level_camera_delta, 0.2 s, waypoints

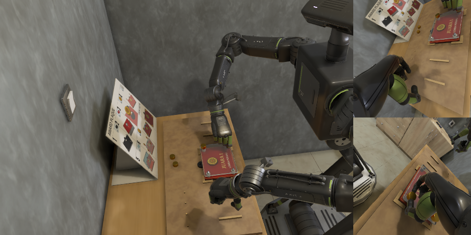R 101 947 1051, -1 100 -1, 20 -1 -98, 9, tips 18 30 106, 18 63 108, 7 45 63, -10 42 56, -22 42 51. L 61 862 679, 0 100 1, 73 1 -69, 21, tips 17 -21 107, 17 -72 108, 6 -44 74, -10 -40 67, -22 -39 60. Base. Camera 992, -7 59 80, 99 11 0

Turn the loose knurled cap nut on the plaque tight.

R501500501501496500499t500499500i500501500m500500500r500499500l500500500 L500500500500500500501t501500500m500500500r500500500l500500500 B500500500
